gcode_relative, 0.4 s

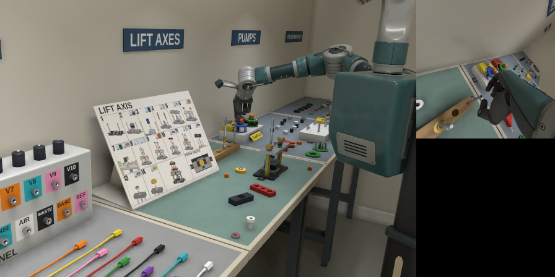R 736 -120 121, 6 -4 -100, 82 -57 7, 11, tips 18 29 106, 17 66 108, 7 44 74, -10 40 66, -22 39 60. Base. Camera -512 930 504, 78 -57 -27, -58 -81 5

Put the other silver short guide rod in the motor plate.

G91 G1 X2.7 Y-0.9 Z-25.2 A-0.3 B-0.3 C0.0 S11.1
